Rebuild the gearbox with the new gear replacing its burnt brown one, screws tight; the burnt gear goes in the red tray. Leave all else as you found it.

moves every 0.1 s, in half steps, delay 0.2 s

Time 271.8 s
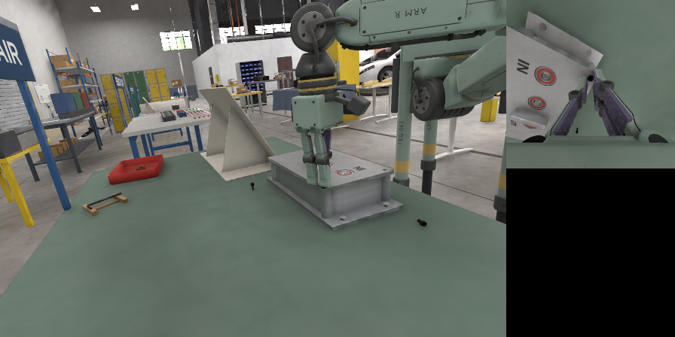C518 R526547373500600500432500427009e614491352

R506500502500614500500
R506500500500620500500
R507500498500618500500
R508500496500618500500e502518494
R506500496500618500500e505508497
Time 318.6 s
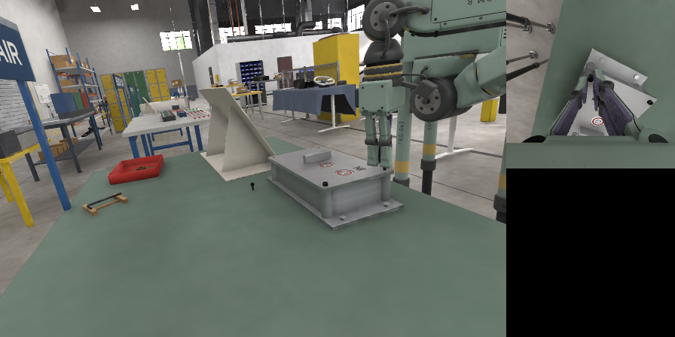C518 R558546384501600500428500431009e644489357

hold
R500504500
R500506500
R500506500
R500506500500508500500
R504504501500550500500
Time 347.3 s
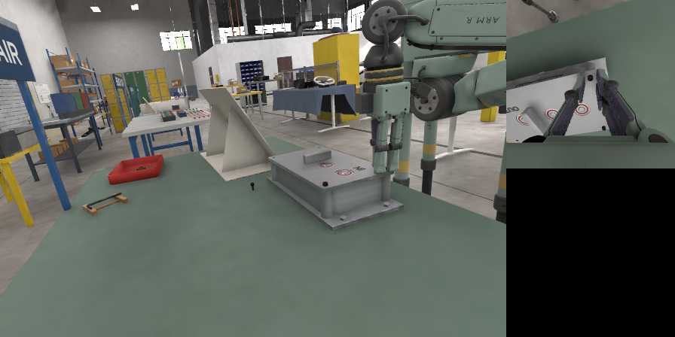C518 R558547383500600500508500400018e640505350

R485450545500488500500
R476468578500478500500
R468486601500466500500
R465496611500458500500e412454510
R463500616500450500500e389476505
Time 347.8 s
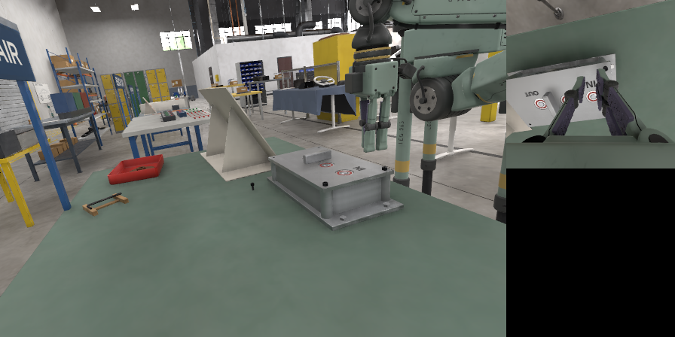C518 R555538393500600500517500401018e633495351

R460502618502442501500e373492508
R462502614502438501500e367504514
R464500612502436501500e359514524
R464500612502434501500e359516537
R466504609502434501500e375508551
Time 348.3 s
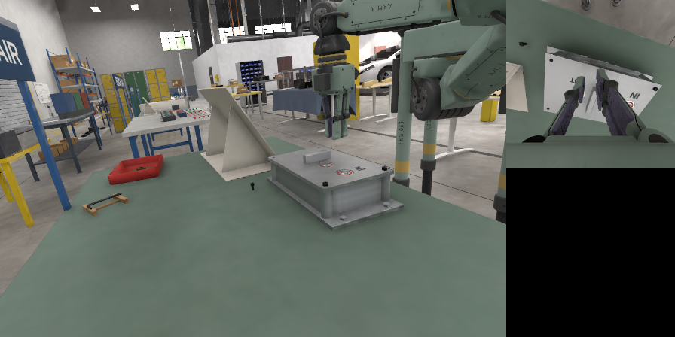C518 R546537420500600499557499418018e602488355

R469512599502436501500e397500556
R471522587502440501500e413506553
R475544574501444503500e420526545
R480564559501452503500e433538535
R487572538502462501500e459530522
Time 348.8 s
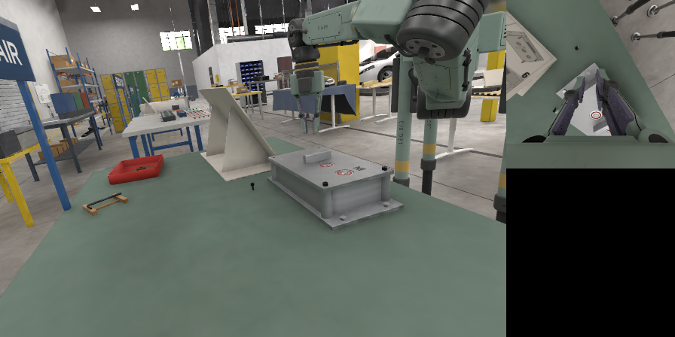C518 R536539452501600499595499470018e570489369

R494568519502472501500
R497552508502484501500
R499534502502492501500
R498520499
R499510497
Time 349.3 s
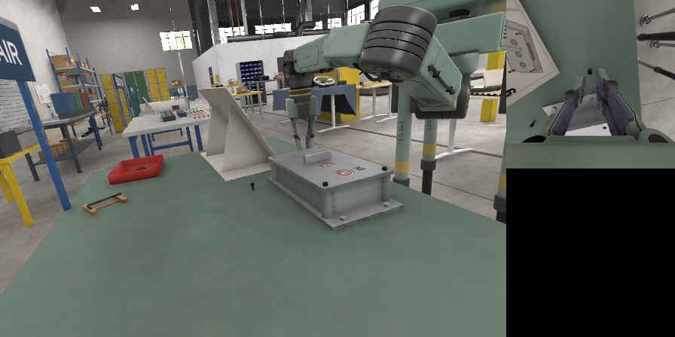C518 R533556461500600500600500501018e559496375

hold
hold
hold
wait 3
R499508502
R499514502
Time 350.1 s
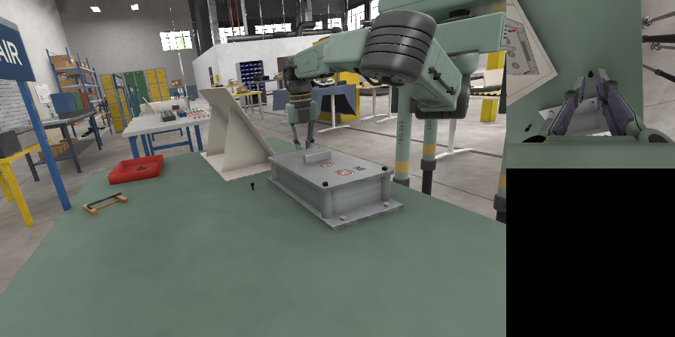C518 R533559461500600500600500503018e559497374

R499516502
R500512500
R502510501
R500508500
hold
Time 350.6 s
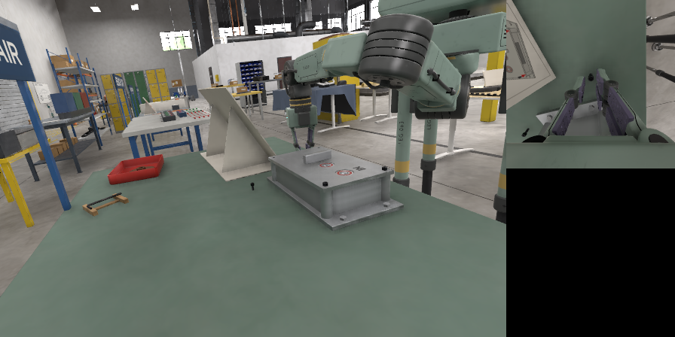C518 R533562461500600500600500503018e558498374

hold
R500500500500500500481
hold
hold
hold
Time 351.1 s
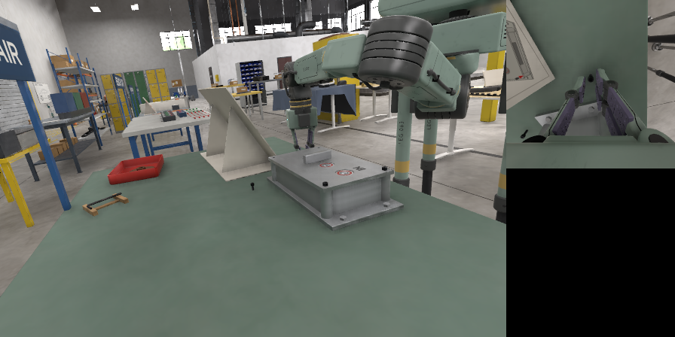C518 R533563461500600500600500503015e558498374

hold
hold
hold
hold
R500480500500478500500
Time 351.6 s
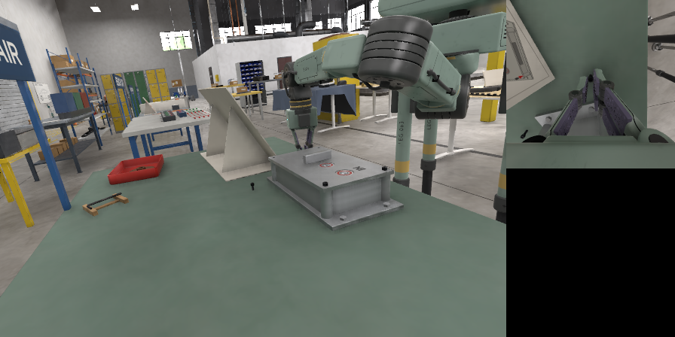C518 R533563461500600500600500503009e558498374

R500462500500452500500e504488501
R501454498498424499500e502492501
R501456496498400499500e502496501
R504456495500390500500e507492498
R503456491500386500500e512484496
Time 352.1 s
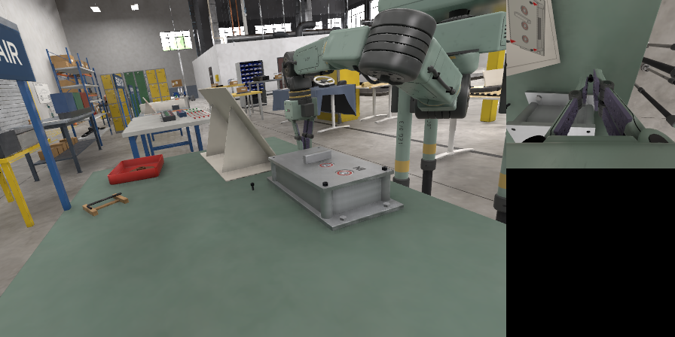C518 R533555461500600500589500545009e559496375

R504458487500386500500e513488494
R508460484501384498500e522480491
R510466476501388498500e526486486
R511472468500390500500e532490479
R513484462500388500500e536496474
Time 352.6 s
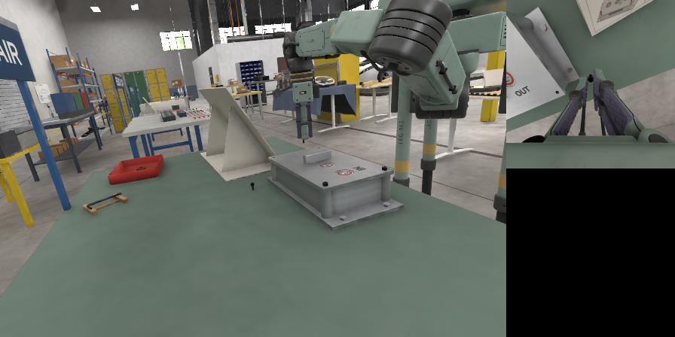C518 R534543457500600500502500600009e563493373

R515492461499388497500e537498472
R516498459499386497500e543494472
R516500459500388500500e553484474
R513504467500398500500e541496478
R510508478500416500500e530494487
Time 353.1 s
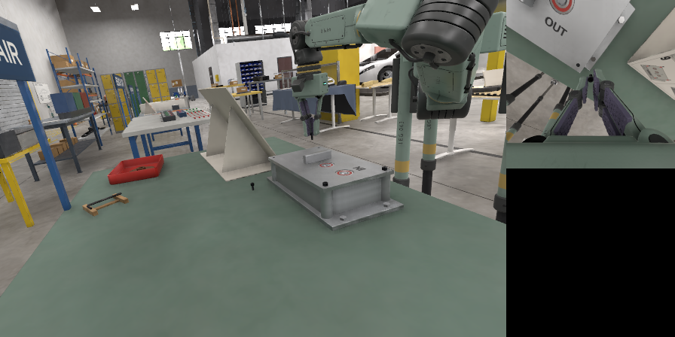C518 R538540447500600500413500549009e573491366

R504506487498452499500e519492494
R503502492498484499500e509494497
hold
hold
hold
